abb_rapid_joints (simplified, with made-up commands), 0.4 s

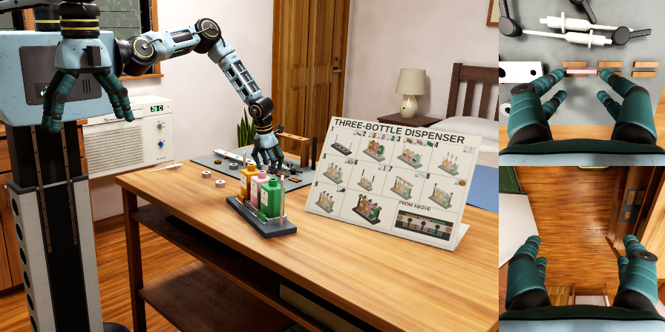R joints 115 21 -101 64 -68 99 132, 555 -125 383, 0 0 -100, 0 100 0, 112, tips 19 -66 131, 19 66 131, -19 66 131, -19 -66 131. L joints 32 109 -88 91 -85 33 -14, 199 669 43, 0 20 -98, 100 -1 0, 48, tips 19 32 131, 19 -32 131, -19 -32 131, -19 33 131. Torso joints 792. Base. Camera 1317 -443 548, -70 64 -31, 67 74 1
T_ROB_R: MoveAbsJ [114.9,20.9,-101.0,63.6,-68.4,98.6,132.2], v10, fine, tool0;
T_ROB_R: g_MoveTo 111.7;
T_ROB_R: Set_thumb [18.6,-65.9,131.2];
T_ROB_R: Set_index [18.6,65.7,131.2];
T_ROB_R: Set_middle [-18.6,65.7,131.2];
T_ROB_R: Set_ring [-18.6,-65.7,131.2];
T_ROB_L: MoveAbsJ [31.8,108.8,-87.8,91.4,-84.6,33.3,-13.9], v10, fine, tool0;
T_ROB_L: g_MoveTo 48.3;
T_ROB_L: Set_thumb [18.7,32.3,131.3];
T_ROB_L: Set_index [18.6,-32.2,130.8];
T_ROB_L: Set_middle [-18.6,-32.3,131.1];
T_ROB_L: Set_ring [-18.6,32.5,130.8];
Set_torso [792.2];
Set_base [0.0,0.0,0.0];

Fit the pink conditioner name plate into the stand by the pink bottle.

T_ROB_L: MoveAbsJ [31.3,106.8,-88.5,89.6,-84.9,32.0,-13.5], v30, fine, tool0;
T_ROB_L: g_MoveTo 48.7;
T_ROB_L: Set_thumb [18.7,31.7,131.3];
T_ROB_L: Set_index [18.6,-32.7,130.7];
T_ROB_L: Set_middle [-18.6,-32.6,131.1];
T_ROB_L: Set_ring [-18.6,32.8,130.8];
Set_base [0.2,0.0,0.0];
